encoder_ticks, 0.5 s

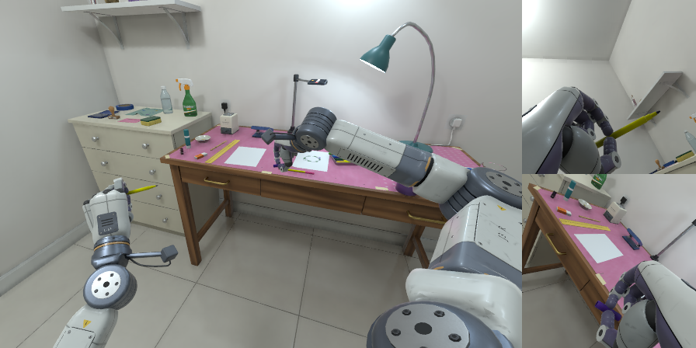R joints 54 90 -38 110 59 -68 51, 528 -520 130, 24 -7 -97, 86 -44 25, 0, tips 18 36 106, 19 54 108, 7 45 62, -10 43 56, -22 42 51. L joints 41 -2 -49 85 -77 -30 95, 674 -131 143, 91 -38 -14, -14 2 -99, 0, tips 17 -36 107, 19 -53 109, 6 -46 63, -10 -43 56, -22 -41 51. Torso joints 453. Base. Head -43 29. Camera 117 -62 441, 64 -60 -48, -68 -73 0
2663,3074,1613,3304,2718,1273,2634,0,18,36,106,19,54,108,7,45,62,-10,43,56,-22,42,51,2519,2027,1495,3017,1175,1703,3134,0,17,-36,107,19,-53,109,6,-46,63,-10,-43,56,-22,-41,51,453,0,0,2048,1561,2375

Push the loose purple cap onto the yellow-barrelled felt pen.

2752,2846,1571,3372,2543,1111,2716,0,20,50,98,22,39,97,7,44,63,-10,43,56,-22,41,51,2554,2030,1455,2980,1140,1677,3208,0,18,-56,96,25,-30,84,6,-45,63,-10,-43,56,-22,-41,51,452,0,0,2048,1562,2375
